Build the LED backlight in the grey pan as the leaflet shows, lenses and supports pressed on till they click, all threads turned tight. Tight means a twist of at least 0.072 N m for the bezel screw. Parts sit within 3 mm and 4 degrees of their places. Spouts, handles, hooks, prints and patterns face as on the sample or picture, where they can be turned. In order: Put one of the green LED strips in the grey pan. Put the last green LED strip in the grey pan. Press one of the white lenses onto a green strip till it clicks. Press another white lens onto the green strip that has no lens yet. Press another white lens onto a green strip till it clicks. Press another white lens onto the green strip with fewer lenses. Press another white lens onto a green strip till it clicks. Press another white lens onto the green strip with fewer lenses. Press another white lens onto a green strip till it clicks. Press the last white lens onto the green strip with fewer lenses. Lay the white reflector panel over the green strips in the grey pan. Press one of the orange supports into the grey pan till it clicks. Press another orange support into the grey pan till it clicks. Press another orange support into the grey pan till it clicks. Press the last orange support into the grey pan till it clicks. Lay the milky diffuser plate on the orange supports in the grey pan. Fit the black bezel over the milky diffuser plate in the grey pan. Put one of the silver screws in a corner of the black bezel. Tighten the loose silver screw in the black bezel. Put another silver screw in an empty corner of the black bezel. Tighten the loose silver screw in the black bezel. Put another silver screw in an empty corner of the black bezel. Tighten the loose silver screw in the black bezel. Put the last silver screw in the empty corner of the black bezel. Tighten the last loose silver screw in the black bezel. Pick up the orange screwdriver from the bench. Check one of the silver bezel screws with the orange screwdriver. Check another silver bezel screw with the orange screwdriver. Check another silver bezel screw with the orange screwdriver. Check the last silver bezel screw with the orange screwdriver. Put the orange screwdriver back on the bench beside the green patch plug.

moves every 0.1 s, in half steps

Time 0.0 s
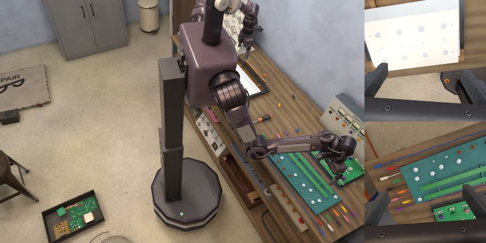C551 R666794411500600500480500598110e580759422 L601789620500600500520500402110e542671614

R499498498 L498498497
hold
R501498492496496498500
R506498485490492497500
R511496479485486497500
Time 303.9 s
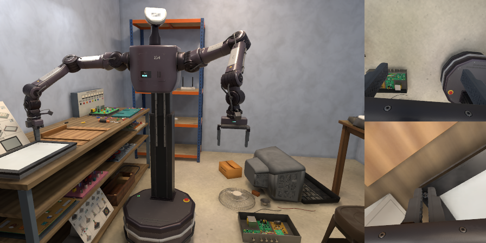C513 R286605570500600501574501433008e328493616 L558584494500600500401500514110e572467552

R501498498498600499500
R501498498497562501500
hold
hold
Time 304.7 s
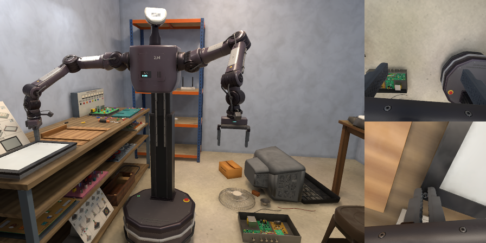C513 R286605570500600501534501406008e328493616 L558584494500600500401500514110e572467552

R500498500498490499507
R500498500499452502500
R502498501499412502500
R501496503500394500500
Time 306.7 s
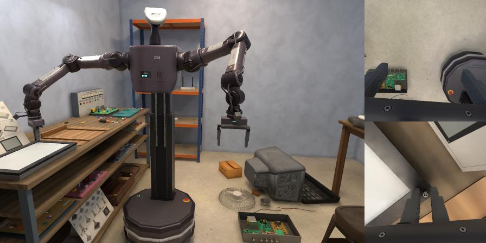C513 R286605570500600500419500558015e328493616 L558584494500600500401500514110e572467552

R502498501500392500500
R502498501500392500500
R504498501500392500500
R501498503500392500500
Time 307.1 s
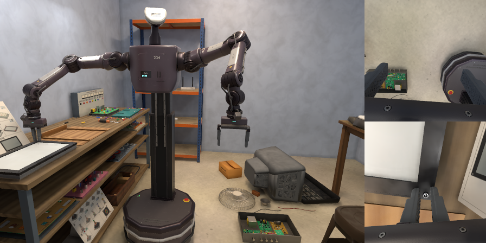C513 R286605570500600500402500480015e328493616 L558584494500600500401500514110e572467552

R501498503500400500485
R502498501500440500500
R501498503500488500500
R501498503500544500500
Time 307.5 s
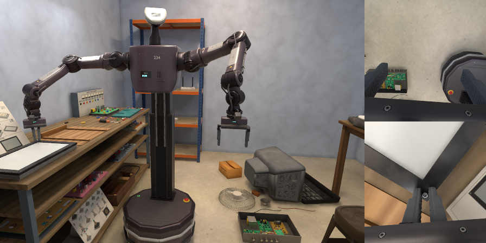C513 R286605570500600500412500452008e328493616 L558584494500600500401500514110e572467552

R503498503500588500500
R501498503500606500500
R501498503500606500500
R504498501499608502500
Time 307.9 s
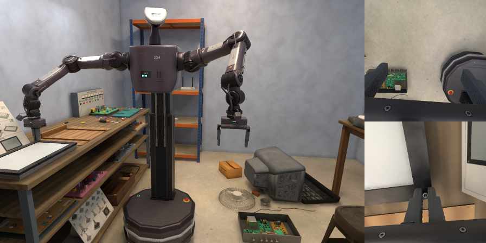C513 R286605570500600500404500528008e328494616 L558584494500600500401500514110e572467552

R504498501499608502500
R504498501500608500500
R504498501500608500500
R504498501500608500500
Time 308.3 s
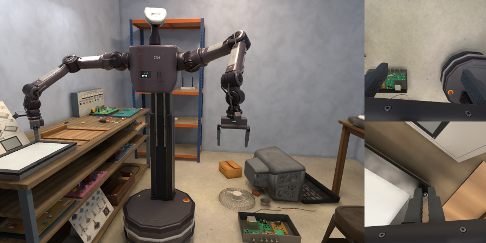C513 R286605570500600500455500589008e328493616 L558584494500600500401500514110e572467552

R504498501498608499500
R504498501498608499500
R504498501500608500500
R504498500500608500500
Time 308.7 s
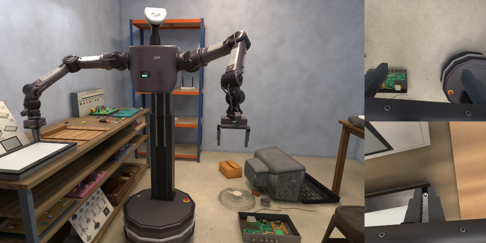C513 R286605570500600500535500594008e328493616 L558584494500600500401500514110e572467552

R504498500500608500500
R504498500500608500500
R504498500498606499500
R504498500498608499500
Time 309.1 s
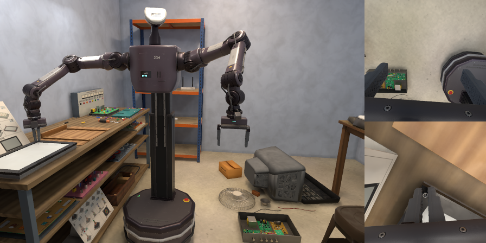C513 R286605570500600500592500538008e328493616 L558584494500600500401500514110e572467552

R503496499498608499500
R503496499500608500500
R503496499500608500500
R503496499497608501500
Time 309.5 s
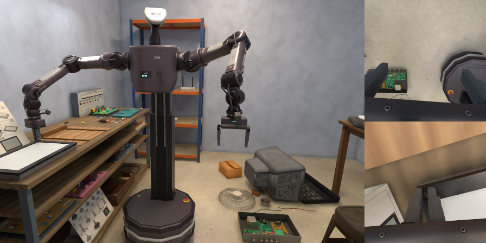C513 R286605570500600501591500458008e328494616 L558584494500600500401500514110e572467552

R503496499497608501500
R503496499500608500500
R503496499500600500500
R501496498497562501500
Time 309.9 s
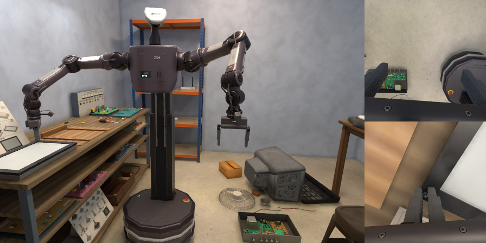C513 R286605570500600501538501407008e328494616 L558584494500600500401500514110e572467552

R500496500497522501500
hold
hold
R500496500500498500510
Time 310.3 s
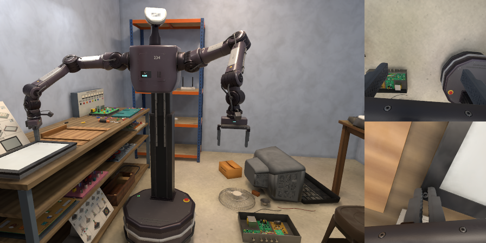C513 R286605570500600500534500406008e328493616 L558584494500600500401500514110e572467552

R500496500500490500507
R502496501499452502500
R502496501497412501500
R502496501500394500500
